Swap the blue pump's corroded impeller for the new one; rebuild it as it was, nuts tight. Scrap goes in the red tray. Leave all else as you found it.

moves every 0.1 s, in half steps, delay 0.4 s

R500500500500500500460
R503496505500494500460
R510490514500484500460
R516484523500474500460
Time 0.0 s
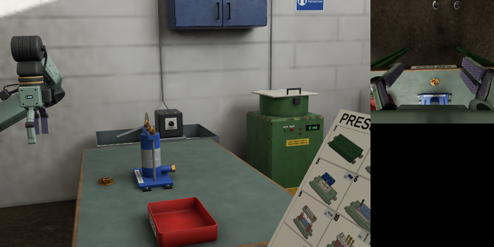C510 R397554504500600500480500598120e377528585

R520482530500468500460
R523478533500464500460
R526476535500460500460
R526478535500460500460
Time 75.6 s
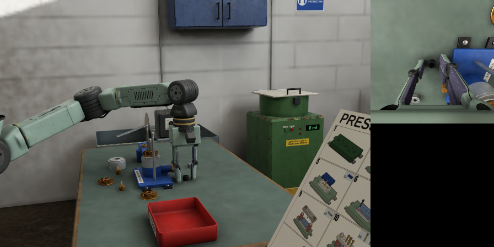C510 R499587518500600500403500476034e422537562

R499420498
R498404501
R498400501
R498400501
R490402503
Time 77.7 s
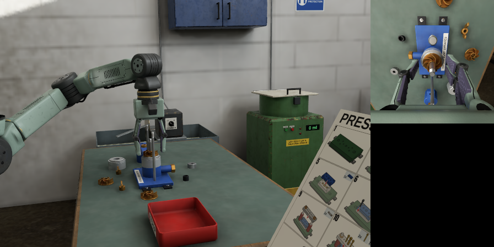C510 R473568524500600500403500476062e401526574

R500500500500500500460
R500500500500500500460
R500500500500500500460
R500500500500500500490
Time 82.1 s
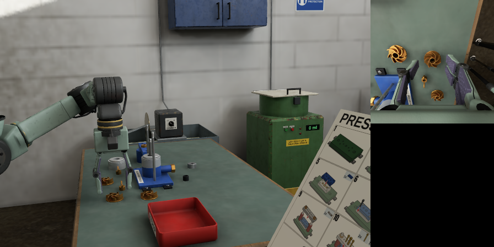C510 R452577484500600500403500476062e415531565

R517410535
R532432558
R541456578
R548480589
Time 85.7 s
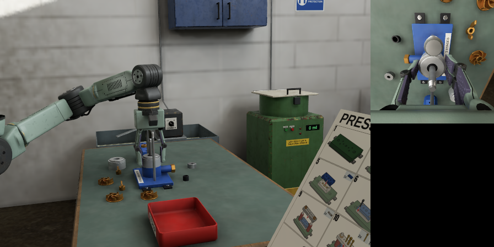C510 R473575524500600500403500476057e404536577

R505398517
R516432547
R529464579
R536488598e494498502
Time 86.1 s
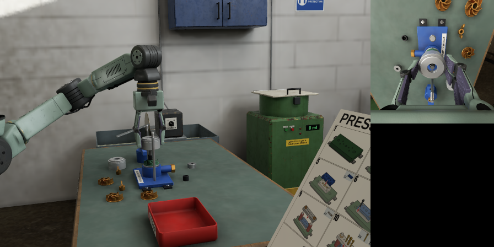C510 R474555524500600500403500476057e405526572

R535498603e494498502
R534504601e499498498
R536508600e505502497
R534528592
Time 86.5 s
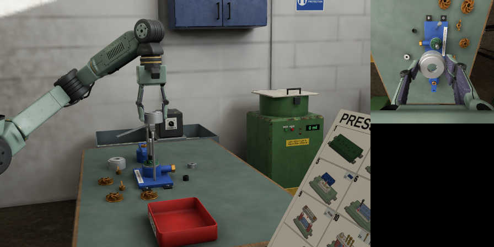C510 R478543537500600499403499476057e405523570

R530552585
R521580558
R513598534
R505608513
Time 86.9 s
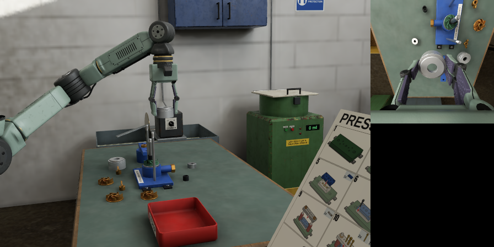C510 R486544558500600499403499476057e406524569

R501604504
R498600501
R499586498
R499564498
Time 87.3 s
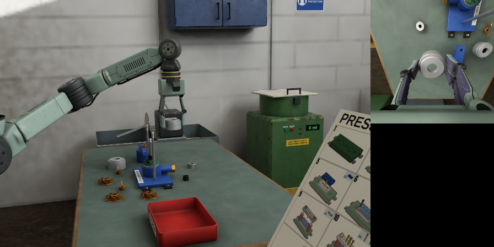C510 R489562569500600500403500476057e405534575

R500540500500500500517
R498518501
hold
R500500500
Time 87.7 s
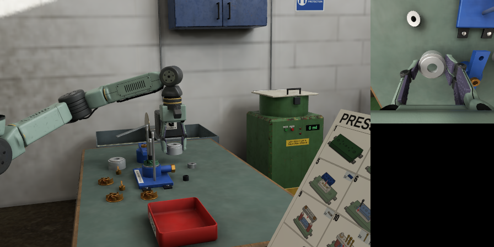C510 R489582569500600500403500476057e402543580

hold
hold
hold
hold
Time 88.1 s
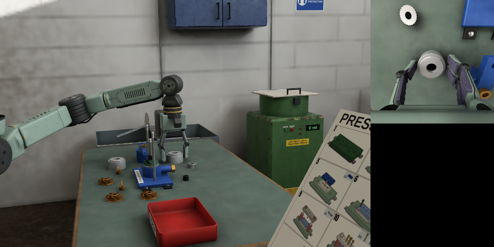C510 R489586569500600500403500476074e402544581

R500470500
R500438500
R500410500
R500396500
R498388494
R495392487500500500460
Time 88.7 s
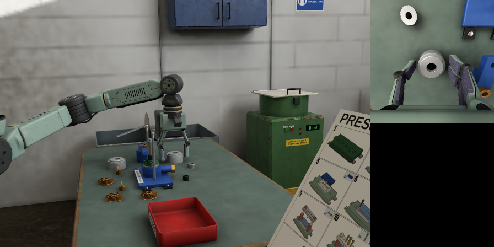C510 R489582569500600500403500476074e402541579

R488404464
R480420439
R472452416
R465478404
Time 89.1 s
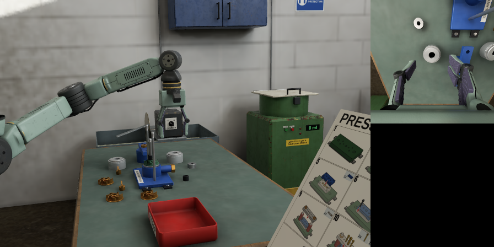C510 R489559568500600500403500476074e405530573

R463492396
R465498396
R462506394
R464516402
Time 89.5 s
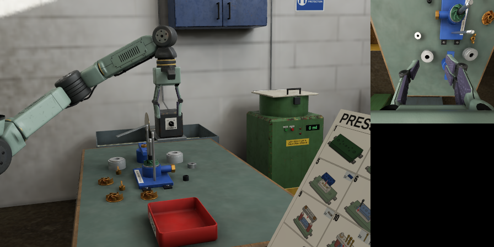C510 R484545554500600500403500476051e404523570

R476552430
R487588460
R496606485
R499598496
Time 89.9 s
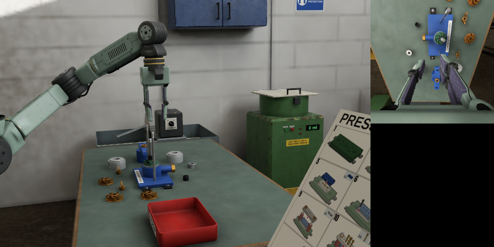C510 R476545532500600501403501476034e403521569

R500574500
R500550500
R500524500
hold
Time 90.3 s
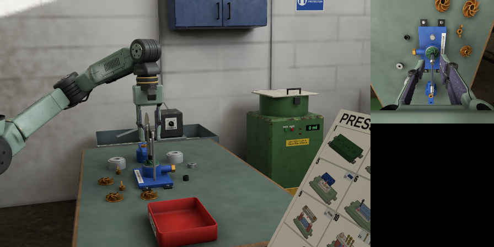C510 R473563524500600500403500476034e403529574

hold
R501500502500500500466
hold
R500500500
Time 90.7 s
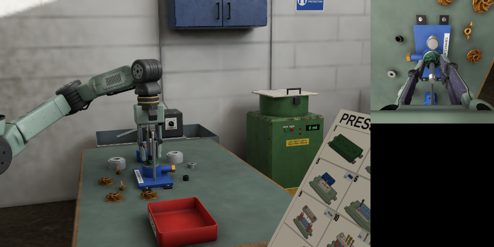C510 R473572524500600500403500476034e403532576

hold
hold
hold
hold
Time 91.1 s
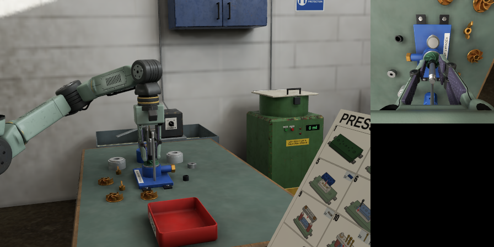C510 R473572524500600500403500476021e403533576

hold
hold
hold
R500470500
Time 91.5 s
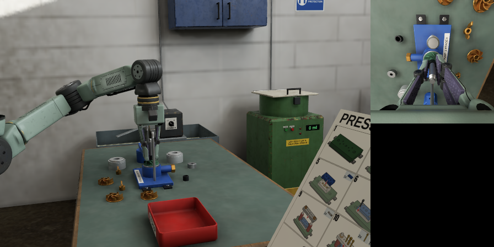C510 R473572524500600500403500476016e403532576

R500438500
R500410500
R504398501
R524404506
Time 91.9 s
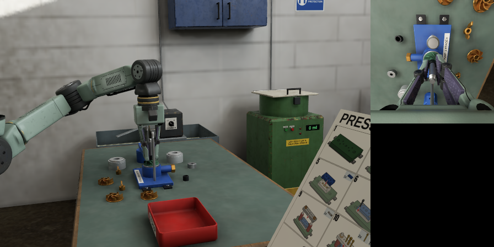C510 R473570524500600500403500476016e403531576

R549424512
R579458519
R601490523
R602524525
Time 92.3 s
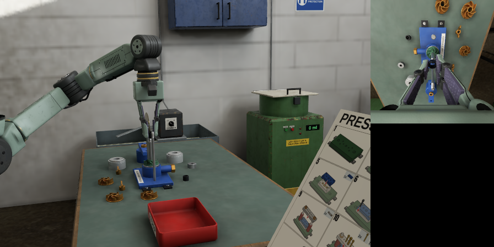C510 R475549525500600499403500476016e405522569

R595550525
R567578518
R537600509
R516612504
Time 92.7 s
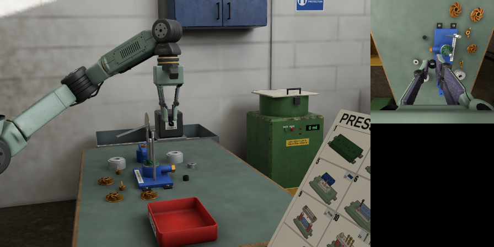C510 R494545529499600499403499476016e417522557

R505612503
R501606502
R500590500
R500568500
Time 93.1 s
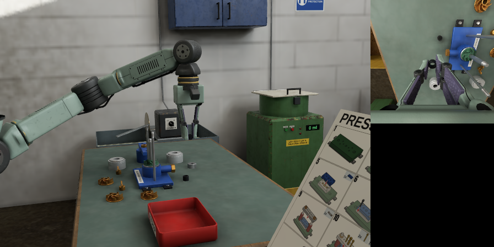C510 R504565531500600500403500476016e422531559

R499544498500500500518
R500520500
hold
hold
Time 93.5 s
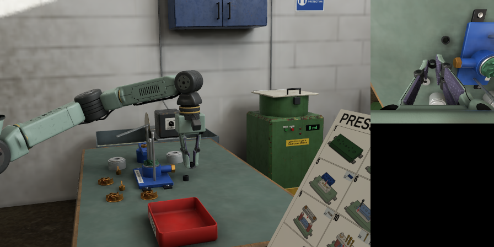C510 R504584531500600500403500476016e421541564

hold
hold
hold
hold
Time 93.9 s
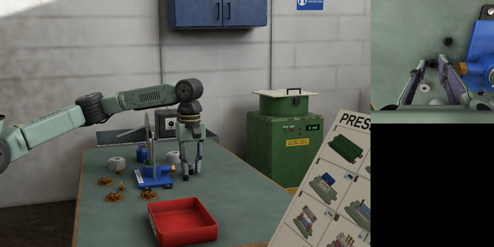C510 R504587531500600500403500476034e421542565

R500470500
R500438500
R500410500
R499396498
R498386499
R491390498500500500528
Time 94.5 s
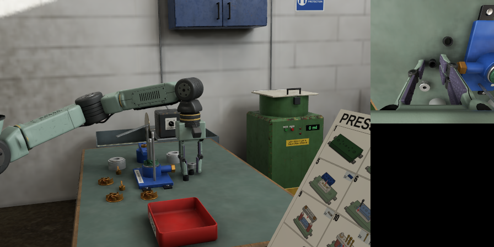C510 R504583531500600500403500476034e421539563

R469400492
R443416486
R419446482
R401478476
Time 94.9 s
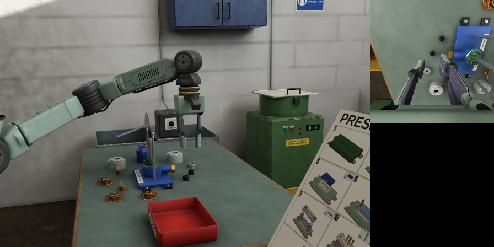C510 R503560531500600500403500476034e422528556

R396508475
R408532479
R441568487
R474598494
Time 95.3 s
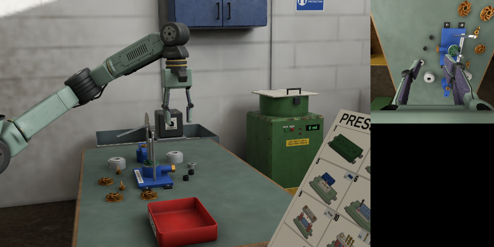C510 R490545528501600500403501476061e412521562

R495610497
R499604498
R500574500
R498550501
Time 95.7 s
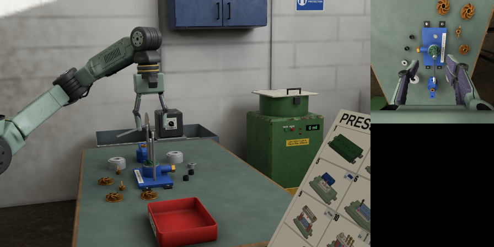C510 R474554524501600501403501476062e403526572

R498524501
R500508500
hold
R500500500500500500460
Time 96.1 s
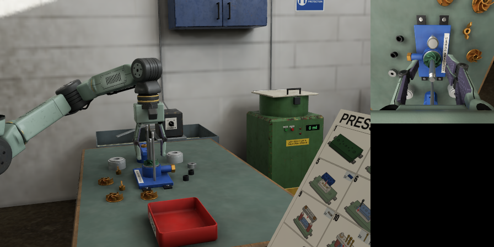C510 R473573524500600500403500476062e403534577

R500500500500500500460
R500500500500500500460
R500500500500500500460
R500500500500500500460
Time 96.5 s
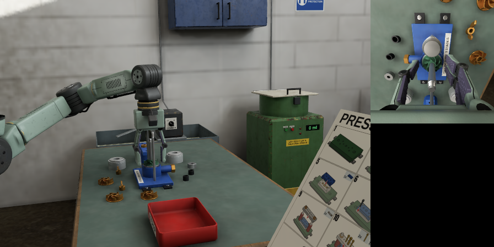C510 R473575524500600500403500476062e403534577

R500500500500500500490
R500500500500500500490
R500500500500500500490
hold
